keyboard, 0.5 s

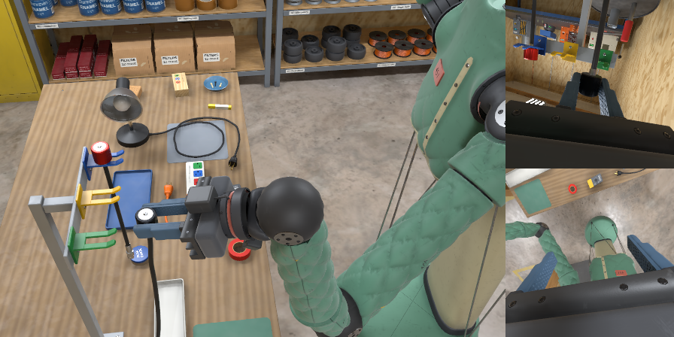R 83 365 923, 0 100 0, -3 0 100, 110. L -148 558 455, -95 27 14, -15 -1 -99, 29. Camera 1938, 0 71 71, 100 0 0

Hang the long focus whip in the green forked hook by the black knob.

L> a24 r1 s4 x10
